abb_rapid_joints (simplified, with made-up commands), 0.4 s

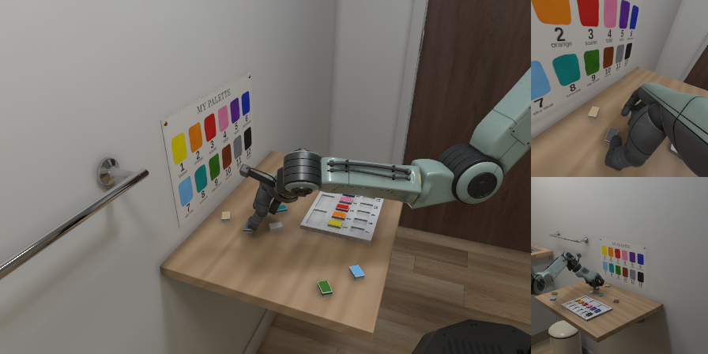R joints -19 28 74 -43 -87 109, 749 75 835, 46 4 -89, 9 -100 1, 29, tips 22 23 129, 22 89 130, 8 53 90, -14 49 79. Torso joints 620. Base. Camera 531 823 1375, 21 -85 -48, -98 -22 -3
MoveAbsJ [-19.2,28.1,74.2,-42.7,-86.8,109.5], v10, fine, tool0;
g_MoveTo 29.2;
Set_thumb [21.6,22.6,128.8];
Set_index [22.0,89.1,130.1];
Set_middle [8.3,52.7,89.5];
Set_ring [-13.6,48.6,79.4];
Set_torso [620.2];
Set_base [0.0,0.0,0.0];

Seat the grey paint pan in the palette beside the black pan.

MoveAbsJ [-19.4,29.6,69.6,-42.3,-83.6,111.3], v50, fine, tool0;
g_MoveTo 29.6;
Set_thumb [21.5,22.6,128.8];
Set_index [21.4,89.2,130.0];
Set_middle [8.3,52.7,89.6];
Set_ring [-13.6,48.6,79.5];
Set_base [0.1,0.0,0.0];
